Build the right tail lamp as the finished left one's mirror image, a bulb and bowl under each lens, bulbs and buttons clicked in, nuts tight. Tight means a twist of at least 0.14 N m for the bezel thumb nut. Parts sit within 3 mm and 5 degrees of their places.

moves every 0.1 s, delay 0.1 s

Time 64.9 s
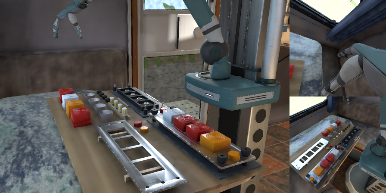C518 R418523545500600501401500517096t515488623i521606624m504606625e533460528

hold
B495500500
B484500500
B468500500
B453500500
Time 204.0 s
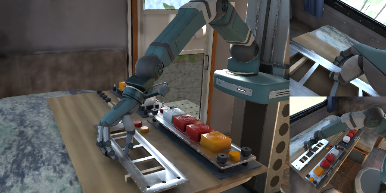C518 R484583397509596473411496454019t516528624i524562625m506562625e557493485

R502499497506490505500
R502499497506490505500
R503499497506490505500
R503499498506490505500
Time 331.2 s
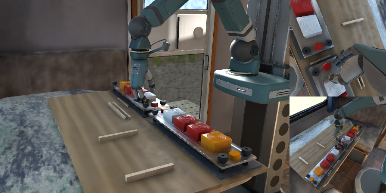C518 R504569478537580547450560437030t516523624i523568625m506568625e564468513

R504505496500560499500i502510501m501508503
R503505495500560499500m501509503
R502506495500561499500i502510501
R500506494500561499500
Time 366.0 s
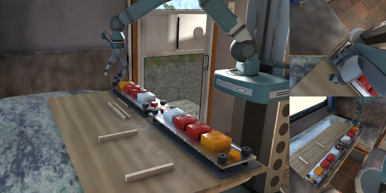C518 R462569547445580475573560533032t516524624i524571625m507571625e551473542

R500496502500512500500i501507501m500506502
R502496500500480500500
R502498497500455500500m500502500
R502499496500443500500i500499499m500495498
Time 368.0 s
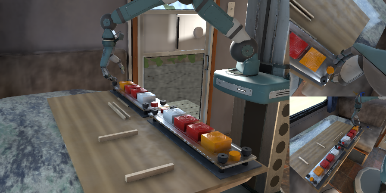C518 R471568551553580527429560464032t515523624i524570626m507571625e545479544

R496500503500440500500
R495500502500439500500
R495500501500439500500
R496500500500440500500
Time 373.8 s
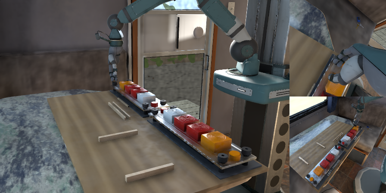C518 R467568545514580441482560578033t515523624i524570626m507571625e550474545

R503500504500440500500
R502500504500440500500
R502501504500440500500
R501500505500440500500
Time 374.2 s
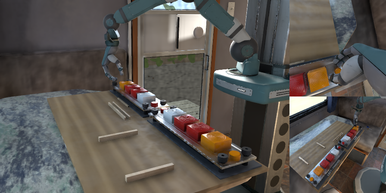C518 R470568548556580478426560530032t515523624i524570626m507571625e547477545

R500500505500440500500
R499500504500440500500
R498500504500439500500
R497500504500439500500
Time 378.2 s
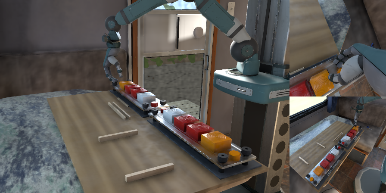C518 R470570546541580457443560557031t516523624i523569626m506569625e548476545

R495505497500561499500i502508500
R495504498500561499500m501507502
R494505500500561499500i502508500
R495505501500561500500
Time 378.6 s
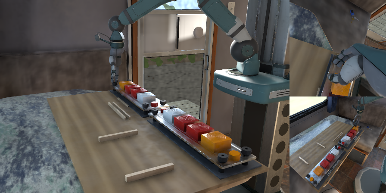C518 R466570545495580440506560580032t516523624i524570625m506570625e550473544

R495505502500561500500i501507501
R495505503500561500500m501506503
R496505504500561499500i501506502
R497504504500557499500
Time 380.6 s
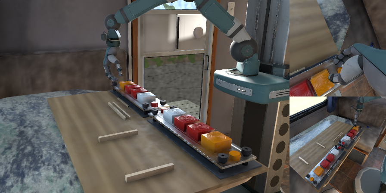C518 R470568547550580466434560545032t515523624i524571625m506571625e547476545

R501500505500440500500
R500500505500440500500
R499500505500439500500
R498500504500440500500
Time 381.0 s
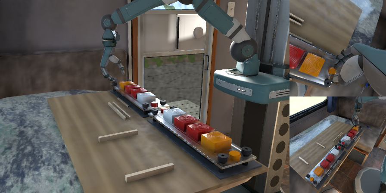C518 R471568550560580509421560488032t515523624i524571625m506571625e545479544

R497500503500440500500
R496500503500440500500
R496500502500440500500
R495500501500440500500
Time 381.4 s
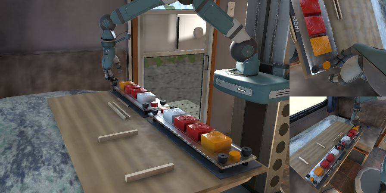C518 R468568554526580554465560428032t515523624i524571625m506571625e545479542

R495500500500440500500
R495500499500440500500
R496499498500440500500
R496499497500440500500
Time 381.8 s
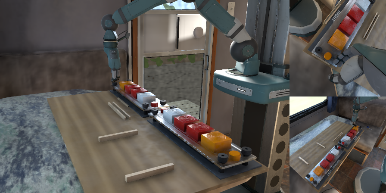C518 R464568554476580555531560426032t515523624i524571625m506571625e547476541

R497500496500440500500
R498500496500443500500
R499500498500463500500
R499500499500485500500
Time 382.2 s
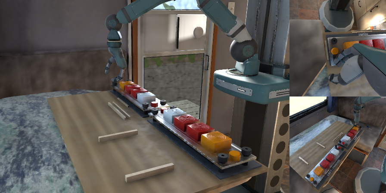C518 R462568551443580520575560474032t515523624i524571625m506571625e550473541

hold
R500500500
R500501500
R499507501
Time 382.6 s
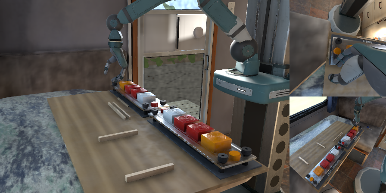C518 R462568550441580512578560484032t515523624i524571625m506571625e550473541

R498514501
R498514501
R497513501500504500500
R496512503500523500500i501504501m501504502
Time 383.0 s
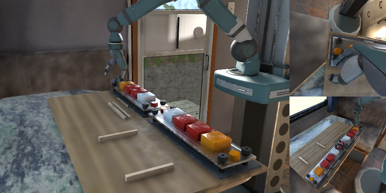C518 R462570550441580512578560484028t515523624i523566625m506566624e549474541

R497511505500543500500i501506501
R498511507500554501500i501507501m501507503
R500511507500557501500i501508501m501508503
R502511507500558501500i501509501m500508503
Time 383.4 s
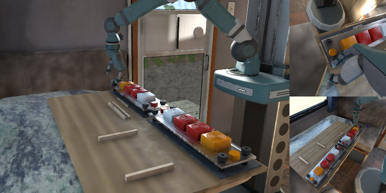C518 R463571553459580543557560443028t516523624i523566624m506566624e547476541

R503511507500557501500i501510502m500509504
R505511506500557501500m500510504
R506511505500557501500i502511502m500511504
R506511503500557500500i502512502m500512504
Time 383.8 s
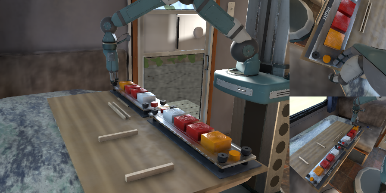C518 R466571554501580560498560420028t516523624i523566624m506566624e545479541

R507511502500557499500
R507511501500557499500i502513503m500513505
R508511499500557499500i502514503
R507512497499557499500m500513504
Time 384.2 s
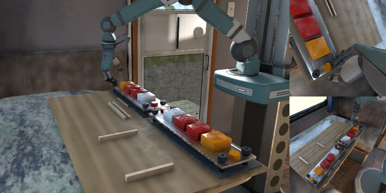C518 R470570553542581541441559445029t516523624i523567625m506568624e544480543

R507513496499557498500i503515502m500513504
R506513495499557497500m501514504
R505513494499557497500i504516501
R504513492499557497500i504517501
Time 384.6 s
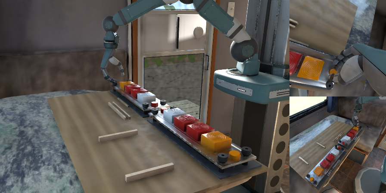C518 R471570550558582498418558504029t516524624i523567625m506569625e545478545

R503513491499557497500m501514504
R501513491499556496500i503517501
R500514490499556496500
R498514491499557497500m501513504
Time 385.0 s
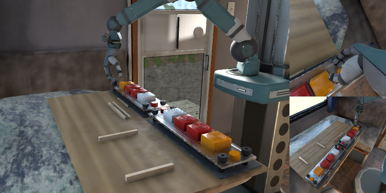C518 R469570546538581455445559559032t516524624i524570625m506570625e548476545

R497514492499557497500
R495514493499557498500
R494515495499556498500
R494515496499557498500m502512505
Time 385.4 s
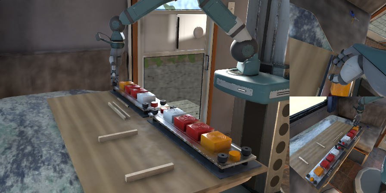C518 R466570545495580440504560580033t516523624i524571625m506571625e550474544

R493515497499557498500
R492514498500557499500i503514502
R492514500500557499500m501513504
R492515502500558500500m500513504
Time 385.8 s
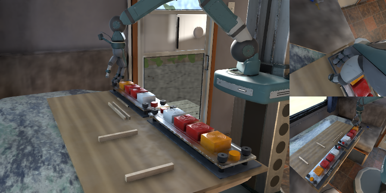C518 R463570546455580460560560552032t516523624i524571625m507570626e551473543

R493515503500554501500
R494515503500535501500
R494515502500515501500
hold
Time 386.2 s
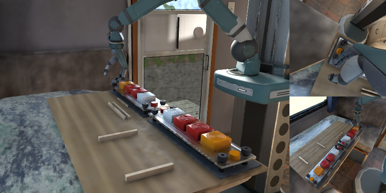C518 R462570548441580493580560509032t516523624i524570626m507571626e550474541

R495515501500501501500i503514501m500512503
R495513501
R495501501
R495490500500496501500
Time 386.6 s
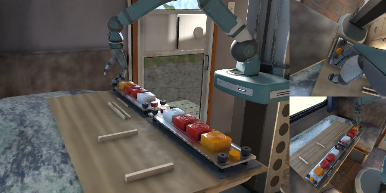C518 R462570549441581494580559508033t515523624i524571626m507571626e550474541

R498490499500477501500m500509502
R502494498500456501500i501504500m500501500
R505498498500445501500i498491499m500492497
R506500498500443501500i497488499m500490497
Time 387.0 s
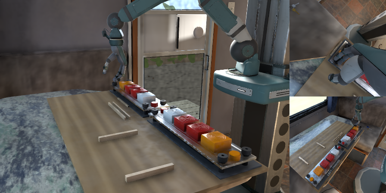C518 R461566548445580476574560531044t515523624i527584627m507582629e551473542

R509501499500443501500i498489499m500492497
R510501500500443500500m500496499
R511501502500442500500
R511501502500442500500m500499500
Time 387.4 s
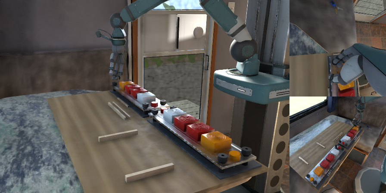C518 R466567546485580442520560577033t515523624i524571626m507571625e553471544

R512500504500442500500
R512500505500441500500
R512501506500441500500
R512501506500441500500
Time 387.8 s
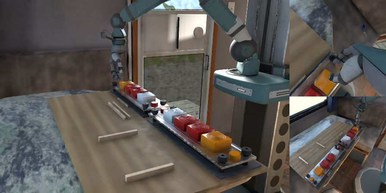C518 R473567548533580450456560567032t515523624i524571626m507571625e552472546

R511501507500441500500
R510501508500440500500
R510501508500439500500
R509500508500439500500
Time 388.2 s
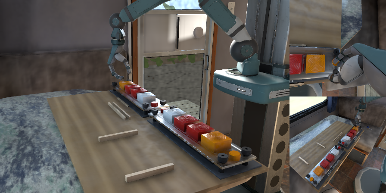C518 R479567553560580491421560512032t515523624i524571626m507571625e552473546

R507500508500439500500
R506501508500438500500
R505501507500438500500
R504500507500439500500
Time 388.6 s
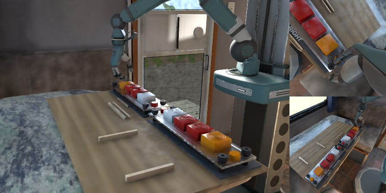C518 R481567558545580540440560447032t515523624i524571626m507571625e552472545

R503500506500439500500
R502500505500439500500
R502500503500439499500
R501500501500439499500
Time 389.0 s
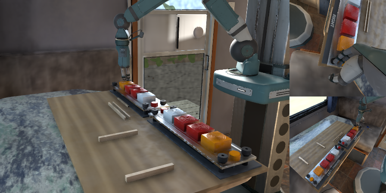C518 R480567561498580560502560420032t515523624i524571626m507571625e556469544

R501500500500440500500
R500500499500440500500
R500500498500441500500
R498500497500445500500
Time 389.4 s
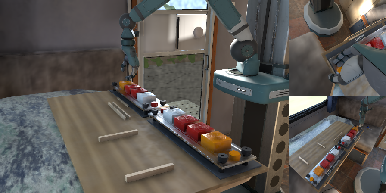C518 R479567560454580538561560449032t515523624i524571626m507571625e560466543

R499500498500464500500
hold
hold
R500500500500500500500
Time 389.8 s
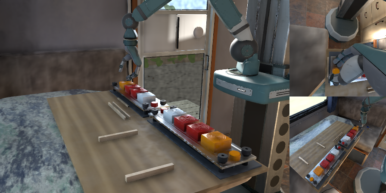C518 R478567558442580516577560479032t515523624i524571626m507571625e562464543

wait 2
R499506500
R499511501500504500500
R500510502500524500500
R501505504500546500500
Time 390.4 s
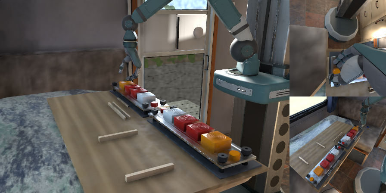C518 R478569559443580519576560475030t515523624i524568625m506569625e561465544

R501504504500558500500
R502504504500561500500m500503501
R504504504500561500500i500504501m500504502
R504504503500561500500i500505501
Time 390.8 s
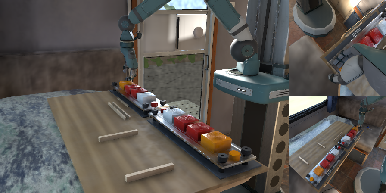C518 R481569561474580554535560428029t515523624i524568625m506568624e558467543

R505504502500561501500m500505502
R505504501500561501500i501506501m500506502
R505504500500561500500
R505504499500561500500i501507501m500506502
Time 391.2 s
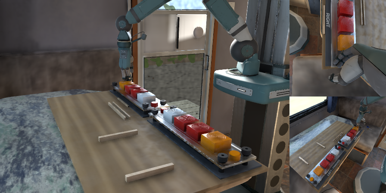C518 R484569561523580555469560426030t516523624i523568625m506568625e556469545

R504504497500561500500m500507502
R504504497500561500500i501507501
R503505496500561499500i501508501
R502505495500561499500m500507502
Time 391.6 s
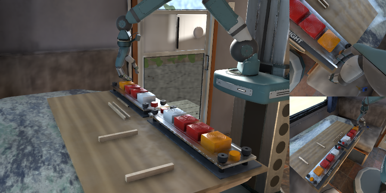C518 R487569559557580519424560475030t516523624i523569625m506569625e556469546

R501505495500561499500m500508502
R500505495500561499500
R498505495500561499500i501508501
R497505495500561499500i502509501
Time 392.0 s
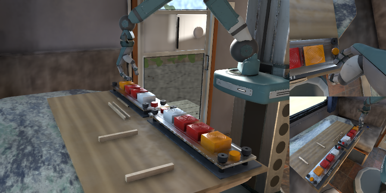C518 R487569555551580469431560541031t516523624i523569625m506569625e558468548

R497505496500560499500i502509502m501509503
R496505497500561499500
R495505498500561499500
R495505498500561499500
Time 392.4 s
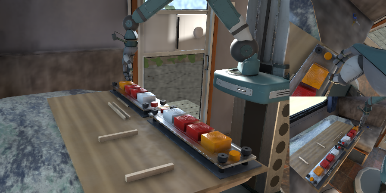C518 R483569552510580441486560579031t516523624i524569625m507570625e561466547

R495505500500560500500i502509501m500509502
R494506501500561500500
R495506502500561499500i501509501
R496506503499561499500i501509501
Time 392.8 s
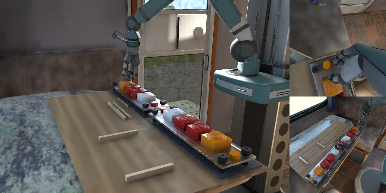C518 R480569553462580453550560562031t516524624i524570625m506570625e563464546

R497506504500561500500
R498505504500557500500i502510501
R499500503500538500500
R500496501500512500500
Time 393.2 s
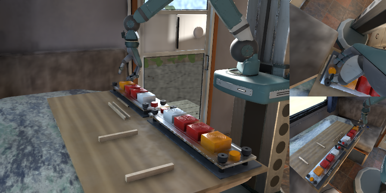C518 R478569557440580495579560507032t516524624i524570626m506571625e562464544

R501496498500480500500
R502498497500455500500i501505500m500503501
R502500496500442500500i500501500m501500500
R503500496500440500500i499499500m500498500
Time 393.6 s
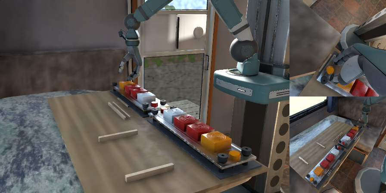C518 R478567555446580474572560535039t515523624i525578626m507577627e563464544

R503500496500440500500i499497500m500495499
R503500497500440500500i499495499m499494498
R504500498500440500500i499494499
R505500499500439500500m500497499
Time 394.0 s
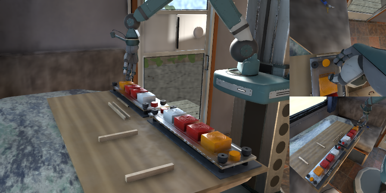C518 R481567552484580442522560577035t515523624i524574626m506572626e563464546

R505500501500439500500
R505500502500440501500
R504500502500440501500
R504501503500439500500
